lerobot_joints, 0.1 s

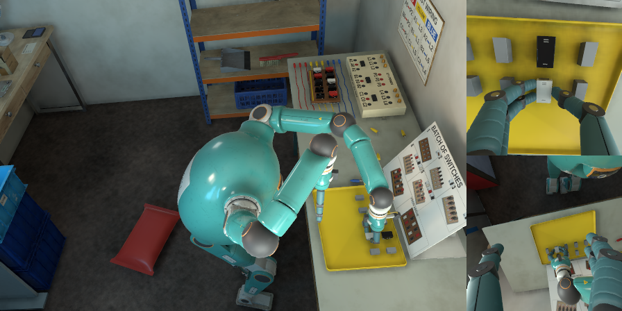R joints 9 139 67 105 -35 104 152, 320 -190 1153, 0 0 -100, 0 100 0, 126, tips 0 -75 146, 12 74 147, -12 74 147. L joints 136 18 -102 65 -62 74 -10, 515 -123 848, -1 0 -100, 18 -98 0, 20, tips 0 19 145, 12 -19 146, -12 -19 146. Torso joints 367. Base. Camera 300 -937 2188, -20 64 -74, 98 17 -12
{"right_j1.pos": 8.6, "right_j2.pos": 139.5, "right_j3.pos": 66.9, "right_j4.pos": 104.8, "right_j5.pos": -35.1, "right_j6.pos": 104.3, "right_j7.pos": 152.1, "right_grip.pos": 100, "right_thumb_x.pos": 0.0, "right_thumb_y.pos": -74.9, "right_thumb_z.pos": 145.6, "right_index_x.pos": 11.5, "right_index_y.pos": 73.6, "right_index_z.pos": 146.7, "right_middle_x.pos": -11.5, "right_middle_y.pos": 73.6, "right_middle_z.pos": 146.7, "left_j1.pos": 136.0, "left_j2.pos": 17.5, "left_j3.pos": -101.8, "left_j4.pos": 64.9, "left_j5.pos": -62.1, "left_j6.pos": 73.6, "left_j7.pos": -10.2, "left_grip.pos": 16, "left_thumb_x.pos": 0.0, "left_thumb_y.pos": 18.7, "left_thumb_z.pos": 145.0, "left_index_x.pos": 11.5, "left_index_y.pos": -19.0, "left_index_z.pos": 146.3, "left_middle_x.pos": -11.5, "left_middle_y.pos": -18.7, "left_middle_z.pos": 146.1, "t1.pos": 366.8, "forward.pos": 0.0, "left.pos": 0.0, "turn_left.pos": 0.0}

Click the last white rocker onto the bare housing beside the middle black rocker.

{"right_j1.pos": 8.6, "right_j2.pos": 139.5, "right_j3.pos": 66.9, "right_j4.pos": 104.8, "right_j5.pos": -35.1, "right_j6.pos": 104.3, "right_j7.pos": 152.1, "right_grip.pos": 100, "right_thumb_x.pos": 0.0, "right_thumb_y.pos": -74.9, "right_thumb_z.pos": 145.6, "right_index_x.pos": 11.5, "right_index_y.pos": 73.6, "right_index_z.pos": 146.8, "right_middle_x.pos": -11.5, "right_middle_y.pos": 73.6, "right_middle_z.pos": 146.8, "left_j1.pos": 136.7, "left_j2.pos": 17.8, "left_j3.pos": -101.3, "left_j4.pos": 64.9, "left_j5.pos": -61.7, "left_j6.pos": 74.5, "left_j7.pos": -10.4, "left_grip.pos": 3, "left_thumb_x.pos": 0.0, "left_thumb_y.pos": 4.7, "left_thumb_z.pos": 140.0, "left_index_x.pos": 11.5, "left_index_y.pos": -8.0, "left_index_z.pos": 143.3, "left_middle_x.pos": -11.5, "left_middle_y.pos": -8.7, "left_middle_z.pos": 143.1, "t1.pos": 366.8, "forward.pos": 0.0, "left.pos": 0.1, "turn_left.pos": 0.0}
